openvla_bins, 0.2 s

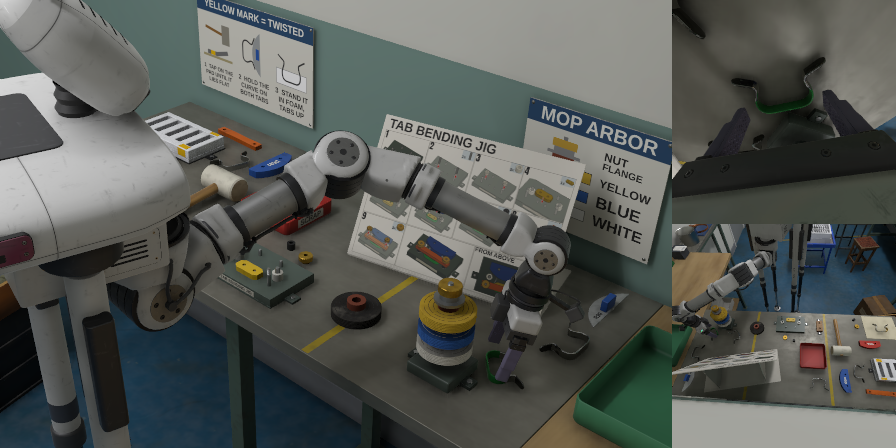R 283 226 1540, -26 82 51, -3 52 -86, 92. Base. Camera 1816, 2 -86 -52

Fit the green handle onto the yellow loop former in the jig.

127 135 131 128 128 128 213 128 128 128
